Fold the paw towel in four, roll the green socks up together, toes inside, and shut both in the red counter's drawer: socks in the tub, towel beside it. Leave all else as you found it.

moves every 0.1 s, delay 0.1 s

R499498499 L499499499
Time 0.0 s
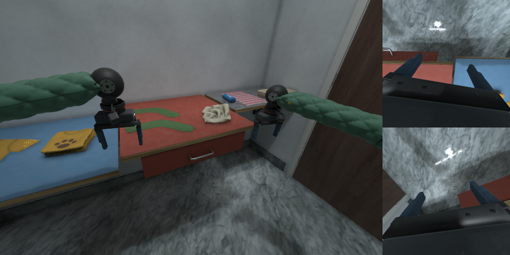C528 R594598406500600500402500480110e672562308 L439575356500600500402500480110e330536294 E488527

R499497499 L499497499
R499494499e497498505 L500494499e502498504
R499489499e497493505 L500490499e502493503
R499485498e497488505 L499486499e502489503
R500481498e497486505 L499482498e502487503
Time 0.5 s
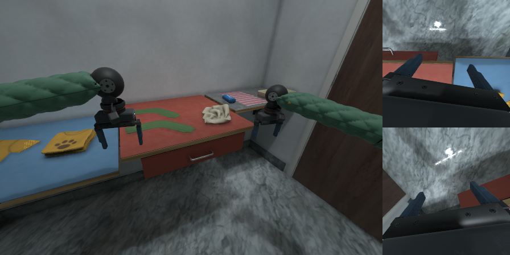C528 R594597406500600500402500480110e672561308 L439575356500600500402500480110e330535293 E488527

R500476499e497484505 L499477498e502484504
R499474499e496481506 L500474499e502481504
R499474499e496480506 L499474499e502480504
R499476499e497479505 L499477499e502480504
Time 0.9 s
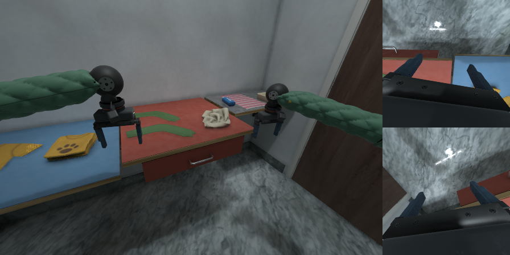C528 R594596406500600500402500480110e672561308 L439574356500600500402500480110e330535293 E488527

R499476499e497478505 L499477499e502479503
R499477499e497481505 L500478499e502481504
R500475499e497481505 L500476499e502480504
R500475499e497479505 L500476498e502479504
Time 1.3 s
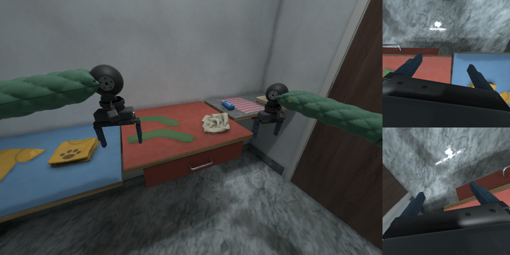C528 R594596406500600500402500480110e672561308 L439573356500600500402500480110e330535293 E488527

R499475499e497477505 L499476498e502479503
R499476498e496480506 L499477498e502481503
R499479498e497483505 L499480499e502484504
R499478499e497482505 L499478499e502482504
